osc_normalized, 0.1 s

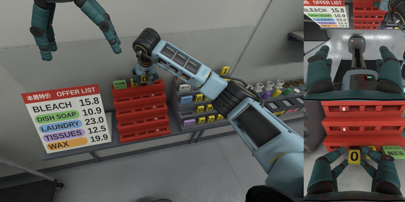R 612 -81 1056, 39 0 -92, 0 100 0, 35, tips 19 -26 131, 19 26 131, -19 21 132, -19 -22 132. L 418 69 1319, 0 0 -100, 0 -100 0, 112, tips 19 66 131, 19 -66 131, -19 -66 131, -19 66 131. Base. Head -11 49. Camera 131 -16 1451, 65 -13 -75, -20 -98 0

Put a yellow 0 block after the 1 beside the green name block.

[0.001, 0.000, -0.013, 0.000, 0.000, 0.000, 0.36, 0.000, 0.000, 0.000, 0.000, 0.000, 0.000, 0.000, 0.000, 0.000, 0.000, 0.000, 0.000, 0.000, 0.000, 0.000, 0.000, 0.000, 0.000, -1.00, 0.000, 0.000, 0.000, 0.000, 0.000, 0.000, 0.000, 0.000, 0.000, 0.000, 0.000, 0.000, 0.000, 0.000, 0.000, 0.000, 0.000]
